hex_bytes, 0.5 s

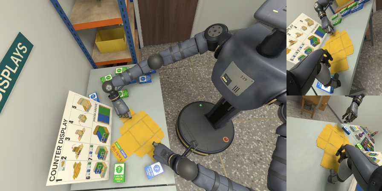R -193 814 334, 3 100 -6, 54 -7 -84, 31, tips 16 15 108, 16 79 109, 6 43 75, -10 40 66, -21 39 60. L 17 770 94, -4 100 4, 79 5 -61, 31, tips 16 -15 108, 16 -79 109, 6 -43 75, -10 -40 66, -21 -39 59. Base. Camera 829, -9 87 49, 99 11 0

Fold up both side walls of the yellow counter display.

800800800800800800AB5800800800800800800800800800800800800800800800801732A06830823A81AC4800800800800800800800800800800800800800800800800800800
